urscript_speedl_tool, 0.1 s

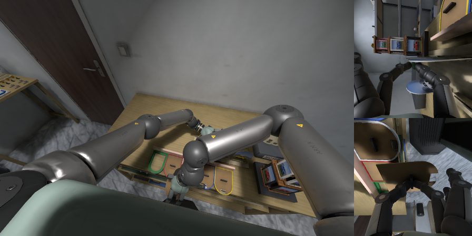R -10 623 116, -24 97 4, -15 0 -99, 0, tips 0 -12 143, 23 77 145, 0 5 146, -23 77 145. L 266 616 315, 77 14 -62, -11 99 8, 4, tips 0 12 145, 23 -103 129, 0 -10 146, -23 -102 129. Base. Head 11 50. Camera 743, 0 77 64, 100 0 0

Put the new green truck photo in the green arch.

speedl(in_tool([0.000, 0.000, 0.000, 0.00, 0.00, 0.00]), a=5) # right
rq_move(255) # right
set_thumb([0.000, 0.000, 0.000]) # right
set_index([0.000, 0.000, 0.000]) # right
set_middle([0.000, 0.000, 0.000]) # right
set_ring([0.000, 0.000, 0.000]) # right
speedl(in_tool([0.000, 0.000, 0.000, 0.00, 0.00, 0.00]), a=5) # left
rq_move(255) # left
set_thumb([0.000, -0.010, 0.000]) # left
set_index([0.000, 0.000, 0.000]) # left
set_middle([0.000, 0.011, 0.000]) # left
set_ring([0.000, 0.000, 0.000]) # left
set_base([0.000, 0.000, 0.00])
set_head([0.00, 0.00])
